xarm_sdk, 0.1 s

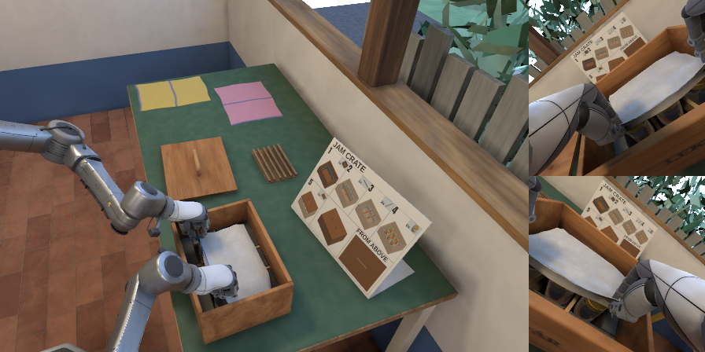R 668 -120 119, 12 -1 -99, 99 -1 12, 0, tips 17 42 134, 18 60 135, 7 48 76, -11 45 66. L 660 89 119, 12 0 -99, -99 0 -12, 0, tips 17 -42 134, 18 -58 135, 7 -48 75, -11 -45 65. Base. Camera 542 -652 1046, 29 67 -68, 92 -38 2
right.set_servo_cartesian([667.6, -119.7, 119.4, 173.1, 0.4, 89.6])
right.set_gripper_position(0)
right.move_thumb(17.2, 42.1, 133.6)
right.move_index(17.6, 60.0, 135.4)
right.move_middle(7.0, 47.5, 75.6)
right.move_ring(-10.8, 44.8, 66.2)
left.set_servo_cartesian([660.0, 89.0, 118.7, -173.2, 0.0, -90.2])
left.set_gripper_position(0)
left.move_thumb(17.1, -41.8, 134.2)
left.move_index(17.6, -58.4, 135.4)
left.move_middle(6.8, -48.0, 74.8)
left.move_ring(-10.8, -45.1, 65.4)
base.move(0.0, 0.0, 0.0)

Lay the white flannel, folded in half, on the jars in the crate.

right.set_servo_cartesian([668.2, -120.0, 118.9, 173.1, 0.3, 89.7])
right.set_gripper_position(74)
right.move_thumb(15.2, 32.1, 134.6)
right.move_index(15.6, 69.0, 135.4)
right.move_middle(7.0, 47.5, 77.6)
right.move_ring(-10.9, 43.2, 70.7)
left.set_servo_cartesian([660.5, 88.6, 118.3, -173.2, 0.0, -90.2])
left.set_gripper_position(76)
left.move_thumb(15.1, -31.8, 133.2)
left.move_index(15.6, -70.4, 134.4)
left.move_middle(6.8, -46.0, 79.8)
left.move_ring(-10.8, -44.1, 70.4)
